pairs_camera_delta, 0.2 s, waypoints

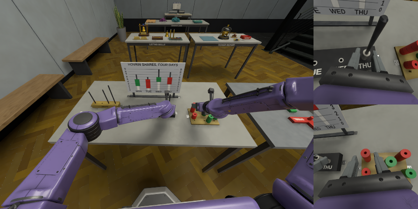R 269 5 692, -8 -6 99, 99 -8 8, 48. L 84 15 730, 21 -5 98, 96 20 -20, 35. Base. Head -4 46. Camera 609, 0 -69 -72

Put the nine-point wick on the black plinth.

R: position x=+0 y=+0 z=+0 | L: position x=-3 y=+3 z=-11 rotation rx=+0.0 ry=+0.1 rz=+0.0
